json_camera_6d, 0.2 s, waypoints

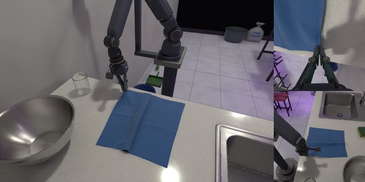R -60 -18 761, 19 81 55, -94 0 33, 2. Camera 1413, -1 -77 -63
{"arm": {"position": [-0.060, -0.018, 0.761], "rotation": [-0.273, 0.587, -0.762, -0.942, -0.003, 0.335], "gripper": 0.002}}

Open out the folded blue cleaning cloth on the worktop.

{"arm": {"position": [-0.064, -0.023, 0.786], "rotation": [-0.388, 0.587, -0.711, -0.900, -0.073, 0.430], "gripper": 0.026}}
